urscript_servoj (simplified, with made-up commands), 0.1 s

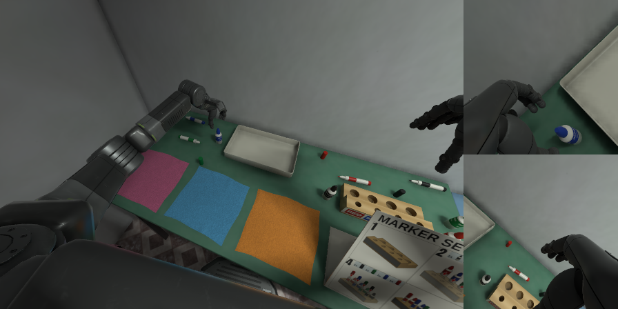R joints 65 70 -33 126 -106 98 -135, 396 -313 408, 0 0 -100, 100 0 0, 96, tips 15 -12 123, 21 106 124, 4 106 125, -13 107 122, -28 104 102. L joints 54 28 -44 65 48 -60 3, 640 227 142, 0 1 -100, -95 31 0, 60, tips 15 -9 124, 24 -84 125, 6 -85 125, -10 -40 66, -21 -39 59. Torso joints 395. Base. Head 14 52. Camera 66 17 680, 60 15 -79, 24 -97 0
right: servoj([1.1379, 1.2148, -0.5731, 2.1940, -1.8584, 1.7082, -2.3565])
right: rq_move(0)
right: set_thumb([0.015, -0.012, 0.123])
right: set_index([0.021, 0.106, 0.124])
right: set_middle([0.004, 0.106, 0.125])
right: set_ring([-0.013, 0.107, 0.122])
right: set_little([-0.028, 0.104, 0.102])
left: servoj([0.9390, 0.4965, -0.7752, 1.1328, 0.8412, -1.0526, 0.0555])
left: rq_move(95)
left: set_thumb([0.015, -0.009, 0.124])
left: set_index([0.024, -0.084, 0.125])
left: set_middle([0.006, -0.085, 0.125])
left: set_ring([-0.010, -0.040, 0.066])
left: set_little([-0.021, -0.039, 0.059])
set_torso([0.395])
set_base([0.000, 0.000, 0.0000])
set_head([0.2435, 0.9067])

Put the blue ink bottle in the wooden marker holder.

left: servoj([0.9390, 0.4920, -0.7749, 1.1160, 0.8459, -1.0412, 0.0387])
left: rq_move(94)
